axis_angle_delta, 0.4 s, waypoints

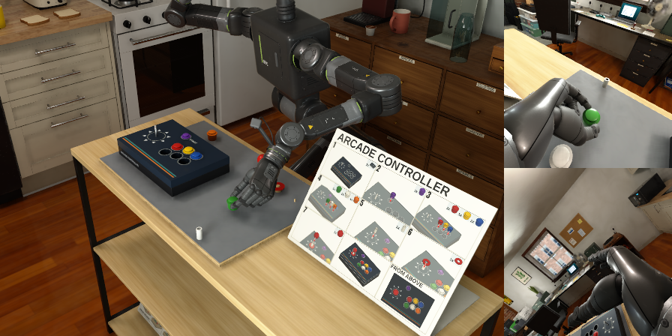R 395 -113 468, 34 94 -3, 93 -33 16, 96, tips 15 -12 123, 21 106 124, 4 106 125, -13 107 122, -28 104 102. L 526 571 53, 63 -31 -71, -44 -90 0, 17, tips 15 -23 124, 15 -68 125, 7 -44 71, -10 -40 63, -21 -39 57. Camera 1039 1645 909, -39 -75 -54, -89 46 0

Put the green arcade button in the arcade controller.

right position: 0.0 -0.1 0.0
left position: 1.9 -6.9 4.2; rotation: -0.07 0.00 -1.00 1.5; gripper: 0.3; thumb: 0.0 -0.8 -0.1; index: 0.1 0.8 -0.2; middle: 0.0 0.0 -0.4; ring: 0.0 0.0 -0.4; little: 0.0 -0.1 -0.3
